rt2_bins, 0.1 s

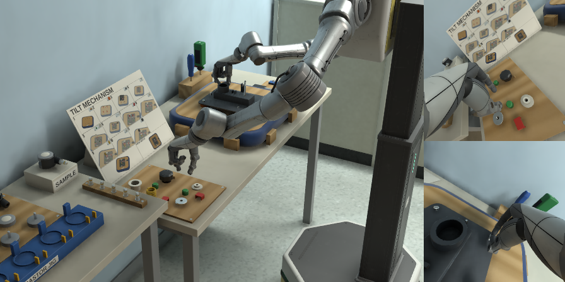R 672 -102 98, 5 12 -99, 100 0 5, 0, tips 18 42 122, 19 61 124, 7 47 73, -11 45 65. L 447 574 100, 0 0 -100, -100 -1 0, 15, tips 15 -29 134, 16 -72 135, 7 -47 80, -11 -43 71. Base. Camera -458 1999 1116, 43 -77 -48, -87 -49 0

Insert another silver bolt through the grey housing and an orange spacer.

0 128 128 126 128 128 128 255 128 128 128 128 128 128 128 128 128 128 128 128 128 128 128 128 128 128 218 128 128 128 128 128 128 128 128 128 128 128 128 128 128 128
